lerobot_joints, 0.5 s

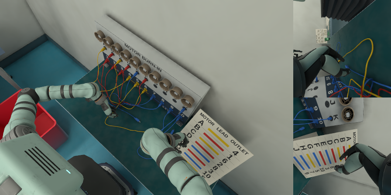R joints 137 59 -118 126 -138 102 -132, 464 -218 302, -2 -57 -82, 100 -3 1, 12, tips 13 22 104, 13 57 105, 6 36 62. L joints 31 62 -35 110 115 -62 -84, 445 183 75, 50 -27 -82, 47 88 0, 16, tips 13 -19 104, 13 -59 105, 6 -37 62. Torso joints 228. Base. Camera 226 -190 1075, 36 27 -89, 66 -75 4
{"right_j1.pos": 136.7, "right_j2.pos": 59.3, "right_j3.pos": -118.5, "right_j4.pos": 126.3, "right_j5.pos": -138.4, "right_j6.pos": 101.6, "right_j7.pos": -131.6, "right_grip.pos": 15, "right_thumb_x.pos": 12.5, "right_thumb_y.pos": 21.8, "right_thumb_z.pos": 104.0, "right_index_x.pos": 13.1, "right_index_y.pos": 56.6, "right_index_z.pos": 105.4, "right_middle_x.pos": 5.6, "right_middle_y.pos": 36.5, "right_middle_z.pos": 61.8, "left_j1.pos": 30.6, "left_j2.pos": 61.6, "left_j3.pos": -34.8, "left_j4.pos": 109.5, "left_j5.pos": 115.4, "left_j6.pos": -61.6, "left_j7.pos": -84.2, "left_grip.pos": 20, "left_thumb_x.pos": 12.7, "left_thumb_y.pos": -19.2, "left_thumb_z.pos": 104.2, "left_index_x.pos": 13.2, "left_index_y.pos": -59.4, "left_index_z.pos": 105.5, "left_middle_x.pos": 5.6, "left_middle_y.pos": -36.7, "left_middle_z.pos": 61.8, "t1.pos": 228.1, "forward.pos": 0.0, "left.pos": 0.0, "turn_left.pos": 0.0}

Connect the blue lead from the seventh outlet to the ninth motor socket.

{"right_j1.pos": 136.8, "right_j2.pos": 59.3, "right_j3.pos": -118.5, "right_j4.pos": 126.5, "right_j5.pos": -138.4, "right_j6.pos": 101.7, "right_j7.pos": -131.6, "right_grip.pos": 15, "right_thumb_x.pos": 12.3, "right_thumb_y.pos": 21.7, "right_thumb_z.pos": 104.0, "right_index_x.pos": 12.9, "right_index_y.pos": 57.1, "right_index_z.pos": 105.4, "right_middle_x.pos": 5.5, "right_middle_y.pos": 36.5, "right_middle_z.pos": 62.0, "left_j1.pos": 49.1, "left_j2.pos": 41.6, "left_j3.pos": -44.4, "left_j4.pos": 84.9, "left_j5.pos": 122.9, "left_j6.pos": -77.7, "left_j7.pos": -94.0, "left_grip.pos": 20, "left_thumb_x.pos": 12.4, "left_thumb_y.pos": -18.4, "left_thumb_z.pos": 104.2, "left_index_x.pos": 13.2, "left_index_y.pos": -59.3, "left_index_z.pos": 105.5, "left_middle_x.pos": 5.6, "left_middle_y.pos": -36.8, "left_middle_z.pos": 61.9, "t1.pos": 228.1, "forward.pos": 0.0, "left.pos": 0.1, "turn_left.pos": 0.0}
